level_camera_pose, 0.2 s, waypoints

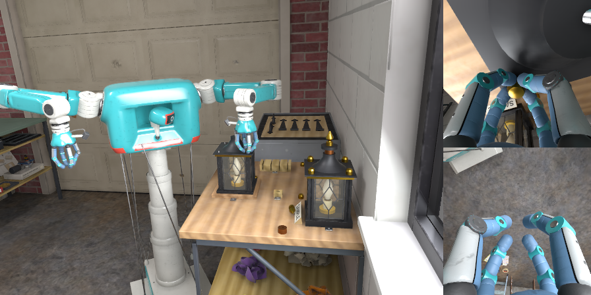R -600 419 1238, 0 100 0, -72 0 -69, 22, tips 0 -18 123, 18 0 124, 0 18 124, -17 0 123. L 76 440 1360, 0 100 1, -19 -1 98, 15, tips 0 10 121, 10 0 122, 0 -18 123, -17 0 123. Base. Camera 645, -2 30 95, 100 6 0
R350605559500600500428500431022t500500500i500500500m500500500r500500500 L519610590500600501481499598015t500500500i500500500m500500500r500500500 B500500500

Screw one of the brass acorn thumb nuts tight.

Rt500499499 L520610589500600500482500598000t500478484i468500472m500539468r538501468
